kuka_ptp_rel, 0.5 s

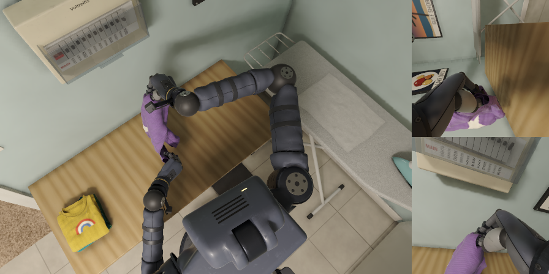R joints 100 41 -86 116 44 -78 102, 596 -93 433, 40 29 -87, 90 -30 31, 0, tips 15 37 125, 21 51 126, 3 46 124, -13 47 122, -28 49 110. L joints 3 13 -34 124 28 -55 -76, 450 -27 175, 79 -17 -59, 15 98 -8, 0, tips 14 -41 125, 22 -50 125, 6 -51 126, -13 -47 122, -27 -49 109. Torso joints 801. Base. Camera 81 70 1266, 30 -24 -92, -62 -78 0

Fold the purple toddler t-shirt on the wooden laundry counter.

R: PTP_REL {A1 -3.47, A2 -2.33, A3 -2.99, A4 -7.30, A5 2.48, A6 6.83, A7 -5.16}
L: PTP_REL {A1 1.33, A2 -0.13, A3 -1.22, A4 6.31, A5 -1.63, A6 -14.42, A7 13.66}
